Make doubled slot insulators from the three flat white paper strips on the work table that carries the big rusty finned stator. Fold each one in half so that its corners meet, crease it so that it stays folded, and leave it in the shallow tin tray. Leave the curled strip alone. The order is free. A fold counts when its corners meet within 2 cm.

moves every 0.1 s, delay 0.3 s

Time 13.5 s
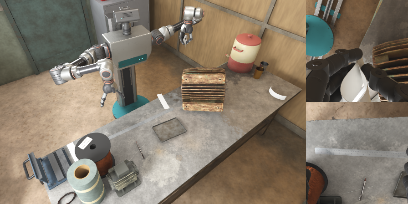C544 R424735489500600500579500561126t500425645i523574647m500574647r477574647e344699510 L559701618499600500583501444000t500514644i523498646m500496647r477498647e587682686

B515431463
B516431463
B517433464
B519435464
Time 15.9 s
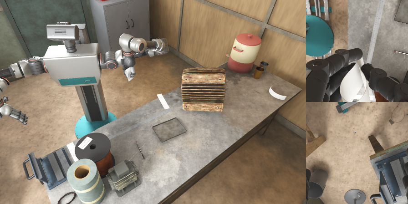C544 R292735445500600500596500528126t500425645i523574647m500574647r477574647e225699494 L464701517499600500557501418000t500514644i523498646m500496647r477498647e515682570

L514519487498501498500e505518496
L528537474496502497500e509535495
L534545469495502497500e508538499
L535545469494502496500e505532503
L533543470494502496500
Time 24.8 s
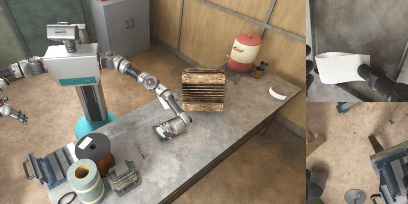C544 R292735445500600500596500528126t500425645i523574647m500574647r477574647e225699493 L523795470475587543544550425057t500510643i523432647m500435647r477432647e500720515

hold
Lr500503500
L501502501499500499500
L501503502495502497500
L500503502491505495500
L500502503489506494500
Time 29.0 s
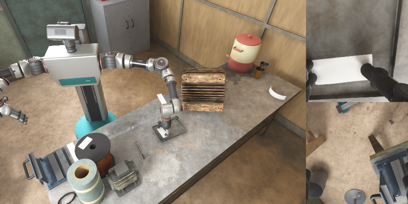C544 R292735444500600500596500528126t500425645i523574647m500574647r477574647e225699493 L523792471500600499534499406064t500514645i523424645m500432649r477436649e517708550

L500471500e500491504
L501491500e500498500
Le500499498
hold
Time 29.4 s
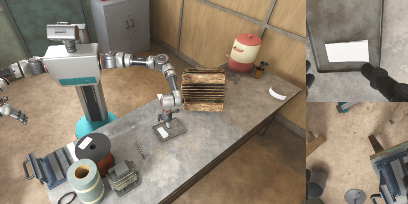C544 R292735445500600500596500528126t500425645i523574647m500574647r477574647e225699493 L522774471500600499534499406069t500514645i523424645m500427647r477431647e517703553

hold
hold
L497511498496499498500
L493522496491499497500
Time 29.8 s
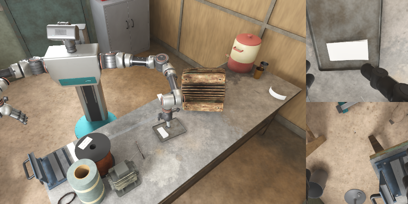C544 R292735445500600500596500528126t500425645i523574647m500574647r477574647e225699493 L523774471500600500534500406069t500514645i523424645m500427647r477431647e517703553

L492526496489499496500
L493525496490499497500
L495522497493499498500
L498519499
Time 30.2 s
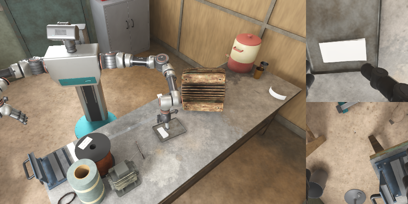C544 R292735445500600500596500528126t500425645i523574647m500574647r477574647e225699493 L521781469505599490535489407069t500514645i523424645m500427647r477431647e518705556

L500515500
L500512500
L500511500
L500509500
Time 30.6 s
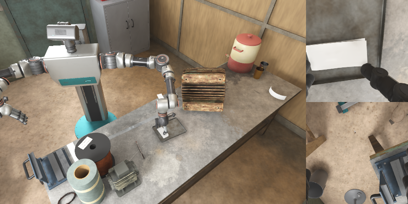C544 R292735444500600500596500528126t500425645i523574647m500574647r477574647e225699493 L519790468507598484535482408069t500514645i523424645m500427647r477431647e518707557

L500509500
L500511501
R501500499 L501511501m500502501r500501501
hold
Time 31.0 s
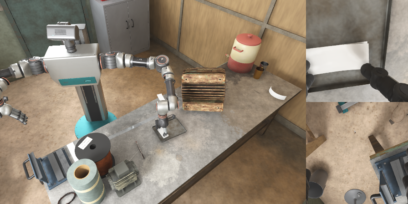C544 R292735445500600500596500528126t500425645i523574647m500574647r477574647e225699493 L519793468506599484535483408070t500514645i523424645m500427646r477431646e518708556

L501510501m500503502
hold
Lm500504502r500501501
hold
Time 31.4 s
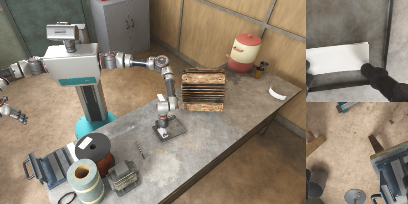C544 R291735445500600500596500528126t500425645i523574647m500574647r477574647e225699493 L519793468505599486535486407069t500514645i523424645m500427647r477431647e517708554

L501509501
L501503501m500500499r500499500
L501494501498499499500r500498499
L502476499501499500500m500499499r500497498
L501458499506500502500m500499500r500499499
L500451499509500503500
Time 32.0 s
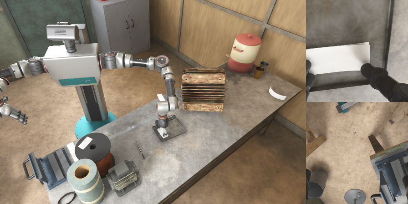C544 R292735444500600500596500528126t500425645i523574647m500574647r477574647e225699493 L519792469505599487535486408068t500514645i523424645m500428647r477431647e518708555

L500468499506500502500r500501501
hold
hold
L500490500502500501500
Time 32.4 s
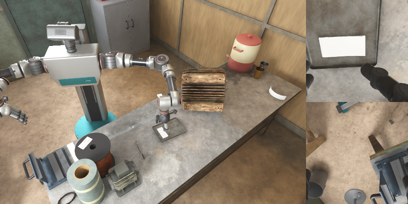C544 R292735444500600500596500528126t500425645i523574647m500574647r477574647e225699493 L519775468502600496536495407070t500514645i523424645m500427646r477430646e517704553

L500481500504500502500
L500486500
hold
L500500500501500500500
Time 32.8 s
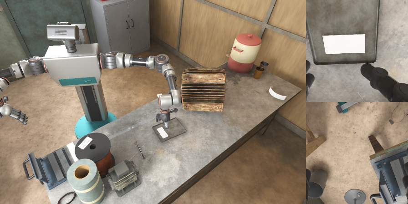C544 R292735444500600500596500528126t500425645i523574647m500574647r477574647e225699493 L519771469500600499536499407069t500514645i523424645m500427646r477431647e517703552

hold
hold
R525510497500511500500 L497488523500501500500t500516501i500520503m500521502r500523500
R550519495500522500500t500501500i500499500m500499500r500499500 L493476547500502500500t500536500i500525502m500524500r500517500
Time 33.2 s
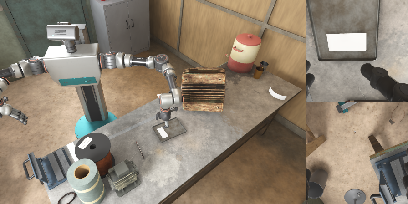C544 R292735444500600500596500528126t500425645i523574647m500574647r477574647e225699493 L519770469500600500536500407069t500514645i523424645m500427646r477431647e517703551

R560522496500525500500 L493472556500502500500t500539500i500515501m500514499r500510499
R559522495500526500500 L493473555500502500500t500536499i500501499m500497498r500494499
R558524494500526499500e542501469 L492474551501502500500t500528498i500490499m500486499r500487499
R558524494500526499500 L492477545501502501500t500524498i500487499m500484500r500487500
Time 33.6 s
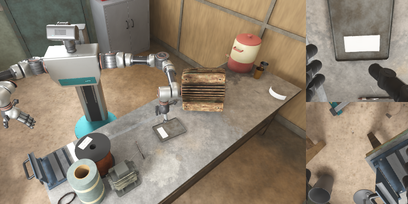C544 R309741443500600500600500503126t500425645i523573647m500573647r477573647e235700483 L517762484500600499534499406073t500539647i523444648m500448647r477448647e519706568

R559523494499526499500 L495482536t500518499i500489500m500486500r500487500
R560523495499526500500 L497487526501501501500i500491500r500491500
R559523494500526499500 L498493513
R558523494499525499500 Li500498500r500498500
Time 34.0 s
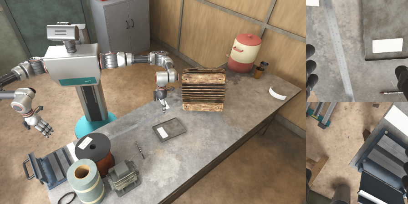C544 R334751440500600500593500464126t500426645i523573647m500573647r477573647e254702470 L514752504500600499531499405121t500570645i523432647m500431647r477432647e517714585

R553522495499523499500
R547518495499521499500e543506491
R537514496499517499500 Le500502499
R526510498499512499500
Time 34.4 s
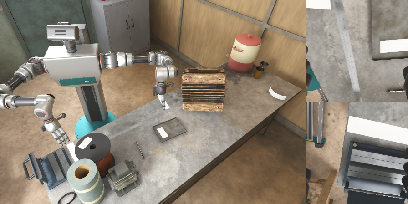C544 R359761438499600501574501432126t500426645i523573647m500573647r477573647e277706462 L514750507500600500531500405126t500575645i523427647m500427647r477427647e517715587

R514506498500506499500 Lt500499500
hold
hold
R499499500499500500500
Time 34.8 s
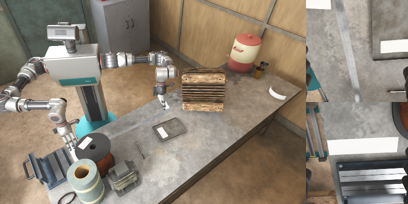C544 R371766437500600500560500420126t500426645i523573647m500573647r477573647e288708460 L514750507500600500531500405126t500575645i523427647m500427647r477427647e517715587

R500500500
hold
R500502500
R499514497
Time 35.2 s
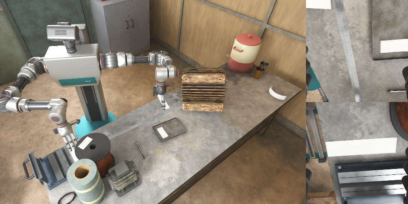C544 R371766437500600500560500420126t500426645i523573647m500573647r477573647e288708460 L514750507500600500531500405126t500574645i523427647m500427647r477427647e517715587

R498526494
R498532494500501500500
R498533494
R498536494e499517502
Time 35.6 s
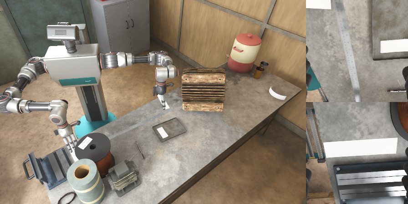C544 R371772435500600500560500420126t500426645i523573647m500573647r477573647e289712460 L514750507500600500531500405126t500574645i523427647m500427647r477427647e517715587

R498538495e500516502
R499532497
R500524500
R500516500
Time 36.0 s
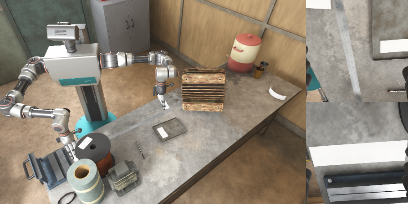C544 R370787433500600500559500419126t500426645i523573647m500573647r477573647e289719461 L514750507500600500531500405126t500574645i523427647m500427647r477427647e517715587

R500511500
R500507500
R500506500
hold
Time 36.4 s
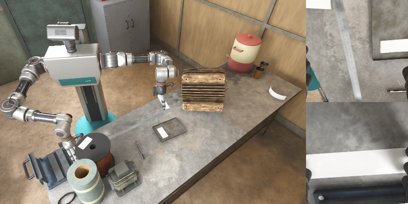C544 R370795433500600500559500419126t500426645i523573647m500573647r477573647e290724461 L514750507500600500531500405126t500574645i523427647m500427647r477427647e517715587

hold
Ri500501500m500501500
hold
Rt500503500i500498500m500498500r500498500 L498500503
R500503500t500508500i500492500m500492500r500492500 L487500516500502500500
Rt500512500i500489500m500489500r500489500 L475500531500505500500
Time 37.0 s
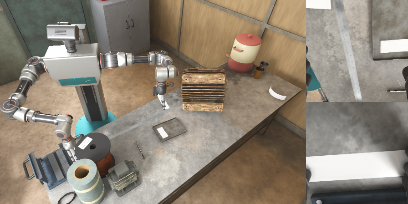C544 R370797433500600500559500419126t500425645i523573647m500573647r477573647e290724461 L514750507500600500531500405126t500574645i523427647m500427647r477427647e517715587

Rt500513501i500488500m500488500r500489500 L469500538500506500500e490508533
Rt500512501i500488500m500488500r500489500 L468500539500505500500e488500536
Rt500510501i500488500m500488500r500489500 L469500538500505500500e487495538
R499504500t500509500i500488500m500488500r500488500 L470501537501506501500e486490537
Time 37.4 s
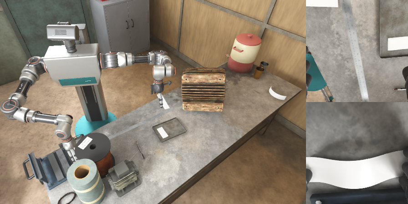C544 R370797433500600500559499419118t500430644i523566647m500566647r477564647e290724461 L506750516500600500526500404126t500574645i523427647m500427647r477427647e514719596

R499503500500501500500t500510500i500487500m500487500r500488500 L475500530501505501500e487489530
Rt500511500i500487500m500487500r500488500 L482499521501503501500e489488524
R500502500500500500500t500511500i500487500m500487500r500488500 L491500511
R500501500t500511500i500487500m500487500r500488500 L497501503
